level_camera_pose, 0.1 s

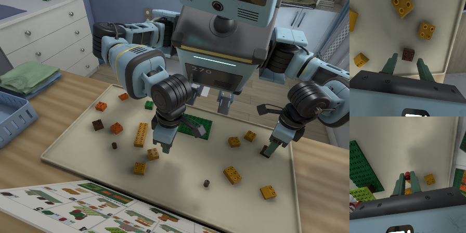R 7 476 328, -1 100 0, -33 0 -95, 15. L 354 501 362, -1 100 0, 61 0 79, 52. Base. Camera 552, 4 72 69, 100 -6 0
R502619332499600500467500405015 L588625340499600500561500579052 B500500500

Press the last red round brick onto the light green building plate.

R503617342499600500468500405000
